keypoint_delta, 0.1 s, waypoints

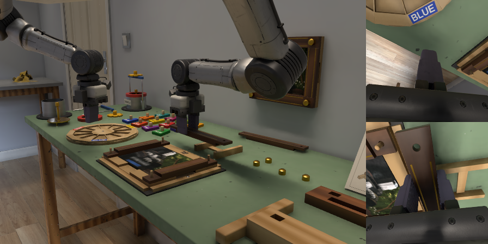R 14 252 968, 1 100 0, 79 -1 61, 31. L -286 225 996, 0 100 0, 88 0 -48, 0. Base. Camera 325, 0 23 97, 100 0 0

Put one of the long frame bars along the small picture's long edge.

R471510475506500506489501493 L501500500500500501500500501 B500500500
